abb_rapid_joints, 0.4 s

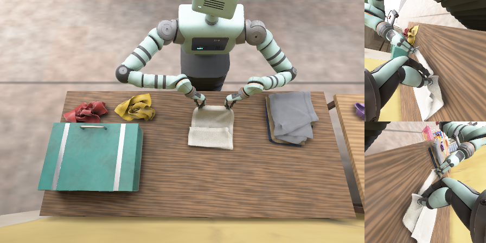R joints 79 62 -73 134 72 -56 20, 409 -49 89, 33 0 -94, 4 100 1, 0, tips 16 36 104, 16 49 104, 3 43 106. L joints 40 54 -26 133 97 -87 -8, 416 126 93, 33 0 -94, 4 100 2, 0, tips 12 -33 105, 18 -47 105, 2 -44 107. Torso joints 181. Base. Camera 872 -132 1135, -33 -1 -94, -1 100 -1
T_ROB_R: MoveAbsJ [79.1,61.8,-73.4,133.8,71.6,-55.6,19.8], vmax, fine, tool0;
T_ROB_R: g_MoveTo 0.0;
T_ROB_R: Set_thumb [15.8,36.1,104.1];
T_ROB_R: Set_index [15.6,49.3,104.2];
T_ROB_R: Set_middle [3.4,42.7,106.4];
T_ROB_L: MoveAbsJ [40.3,54.4,-25.9,132.7,96.5,-86.9,-7.5], vmax, fine, tool0;
T_ROB_L: g_MoveTo 0.0;
T_ROB_L: Set_thumb [12.4,-33.1,105.2];
T_ROB_L: Set_index [18.0,-46.7,104.7];
T_ROB_L: Set_middle [2.2,-44.3,106.7];
Set_torso [180.7];
Set_base [0.0,0.0,0.0];

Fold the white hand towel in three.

T_ROB_R: MoveAbsJ [84.4,62.7,-73.5,126.9,86.4,-52.7,9.6], vmax, fine, tool0;
T_ROB_R: Set_thumb [17.4,67.9,84.6];
T_ROB_R: Set_index [16.7,31.1,96.0];
T_ROB_R: Set_middle [4.4,27.7,97.3];
T_ROB_L: MoveAbsJ [48.1,54.5,-27.4,124.9,105.1,-89.0,-7.6], vmax, fine, tool0;
T_ROB_L: Set_thumb [17.2,-69.1,83.4];
T_ROB_L: Set_index [16.2,-25.8,93.7];
T_ROB_L: Set_middle [5.0,-28.0,97.7];
Set_base [0.0,0.1,0.0];
